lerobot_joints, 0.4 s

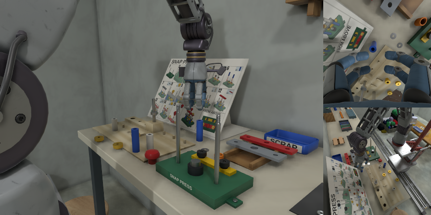R joints -21 33 96 0 51 164, 837 203 932, -1 0 -100, -80 -60 1, 32, tips 18 -24 131, 18 24 131, -18 23 130, -18 -23 130. Torso joints 374. Camera 325 -316 1104, 57 79 -22, 81 -59 -2
{"j1.pos": -20.5, "j2.pos": 32.8, "j3.pos": 96.2, "j4.pos": -0.1, "j5.pos": 51.5, "j6.pos": 163.9, "grip.pos": 25, "thumb_x.pos": 18.3, "thumb_y.pos": -24.0, "thumb_z.pos": 130.7, "index_x.pos": 18.4, "index_y.pos": 23.8, "index_z.pos": 130.5, "middle_x.pos": -18.4, "middle_y.pos": 23.4, "middle_z.pos": 130.3, "ring_x.pos": -18.4, "ring_y.pos": -23.5, "ring_z.pos": 130.5, "t1.pos": 373.7}

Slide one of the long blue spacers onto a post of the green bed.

{"j1.pos": -21.3, "j2.pos": 35.0, "j3.pos": 95.2, "j4.pos": -0.1, "j5.pos": 50.0, "j6.pos": 164.8, "grip.pos": 25, "thumb_x.pos": 18.3, "thumb_y.pos": -23.7, "thumb_z.pos": 130.7, "index_x.pos": 18.4, "index_y.pos": 23.7, "index_z.pos": 130.7, "middle_x.pos": -18.4, "middle_y.pos": 23.6, "middle_z.pos": 130.4, "ring_x.pos": -18.4, "ring_y.pos": -23.8, "ring_z.pos": 130.6, "t1.pos": 373.7}
